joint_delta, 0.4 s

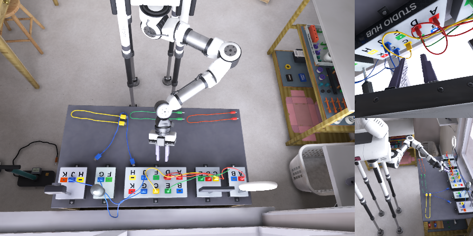R joints -63 95 104 124 -36 -57 -65, 803 10 935, 75 -3 -66, 21 96 20, 27. Torso joints 667. Base. Camera 1049 -52 1980, -38 13 -92, 8 99 10

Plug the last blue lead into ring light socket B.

R577614539528449471643509 B500500500
